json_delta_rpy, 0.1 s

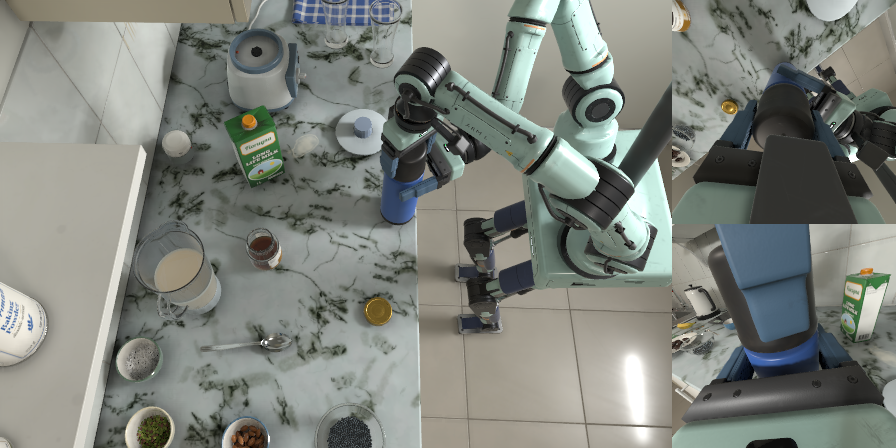R 386 79 179, 89 44 -8, 44 -90 0, 76. L 370 72 242, 0 0 -100, -77 -63 0, 74. Camera 459 589 1092, 4 -41 -91, -100 -4 -2

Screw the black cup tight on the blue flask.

{"right": {"grip": 0.70}, "left": {"position": {"x": 0.0, "y": 0.4, "z": 0.1}, "rotation": {"roll": 0.1, "pitch": 0.2, "yaw": -1.9}, "grip": 0.68}}
